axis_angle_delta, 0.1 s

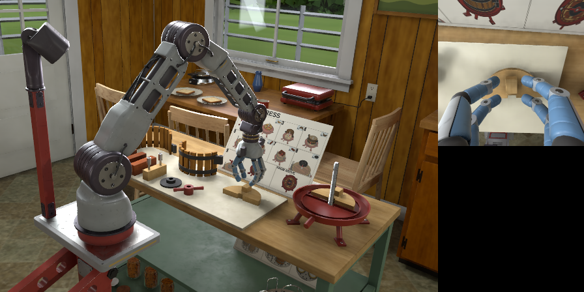R 834 -117 77, 1 0 -100, 7 -100 0, 36, tips 18 -26 147, 18 26 146, -18 26 146, -18 -26 146. Base. Camera -367 -949 759, 72 59 -36, 64 -77 4

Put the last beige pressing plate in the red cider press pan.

position: 0.1 0.0 -0.4; rotation: 0.36 -0.92 0.18 0.1; gripper: 3.6; thumb: 0.0 0.0 0.0; index: 0.0 0.0 0.0; middle: 0.0 0.1 0.1; ring: 0.0 0.0 0.0
base: 0.0 0.0 0.0
